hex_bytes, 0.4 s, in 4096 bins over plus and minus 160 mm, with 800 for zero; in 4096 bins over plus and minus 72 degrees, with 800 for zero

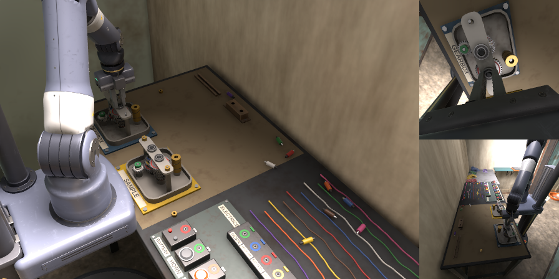R -280 817 1092, 0 100 0, 85 0 53, 15. Base. Camera 939, 1 67 75, 100 -1 0

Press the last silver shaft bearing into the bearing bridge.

7FF7FF7EE7FC801800DDD800800800
